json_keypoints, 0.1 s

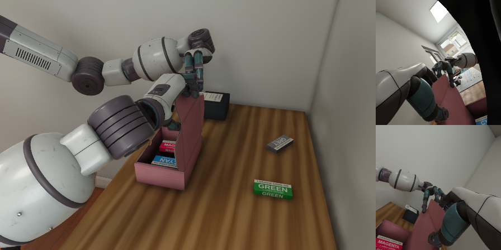R 820 36 234, 30 63 -72, 24 68 70, 70, tips 23 13 154, 30 103 155, 6 103 155. L 841 156 233, 8 -70 -71, 1 71 -70, 70, tips 23 -13 154, 29 -104 154, 5 -103 154. Base. Camera 889 -540 534, -9 85 -51, 100 9 -1
{"right": {"points": [783.9, -39.1, 320.5, 809.4, 5.8, 203.1, 831.1, 66.8, 265.8], "thumb": [23.3, 12.7, 153.8], "index": [29.8, 103.3, 155.0], "middle": [5.7, 103.2, 154.6]}, "left": {"points": [831.8, 239.8, 318.4, 841.4, 188.3, 201.4, 840.1, 123.7, 264.5], "thumb": [23.1, -12.8, 153.6], "index": [29.0, -103.7, 154.5], "middle": [5.3, -103.3, 154.1]}, "base": [0.0, 0.0, 0.000]}

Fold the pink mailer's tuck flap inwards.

{"right": {"points": [765.0, -33.6, 312.7, 808.8, 3.4, 197.9, 813.4, 71.5, 257.3], "thumb": [21.3, 12.7, 152.8], "index": [29.8, 103.3, 154.0], "middle": [5.8, 103.7, 154.6]}, "left": {"points": [812.6, 240.8, 309.8, 841.4, 190.5, 195.4, 821.9, 125.3, 254.8], "thumb": [21.4, -12.7, 153.5], "index": [30.2, -102.9, 154.6]}, "base": [0.1, 0.0, 0.000]}
